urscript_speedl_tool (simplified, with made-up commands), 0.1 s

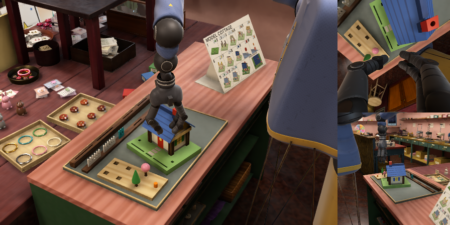R -7 901 1221, 1 100 2, 95 -1 32, 27, tips 0 -25 176, 15 24 178, -15 24 178. Camera 1107, 0 57 82, 100 0 0

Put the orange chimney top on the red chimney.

speedl(in_tool([-0.133, -0.098, 0.169, 0.01, -0.01, 0.11]), a=5)
rq_move(210)
set_thumb([0.000, 0.000, 0.000])
set_index([0.000, 0.000, 0.000])
set_middle([0.000, 0.000, 0.000])
